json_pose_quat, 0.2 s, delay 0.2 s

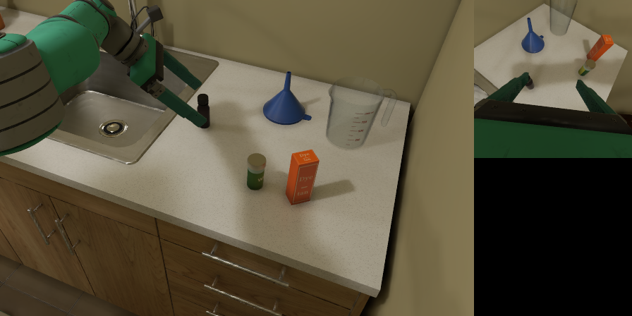R 460 541 141, 58 34 -74, 50 -86 0, 126. Camera 808 -104 678, -26 67 -70, 93 38 2
{"arm": {"position": [0.460, 0.541, 0.141], "rotation": [0.095, -0.902, -0.242, -0.346], "gripper": 0.126}}

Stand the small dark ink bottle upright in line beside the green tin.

{"arm": {"position": [0.404, 0.597, 0.099], "rotation": [0.090, -0.906, -0.243, -0.335]}}
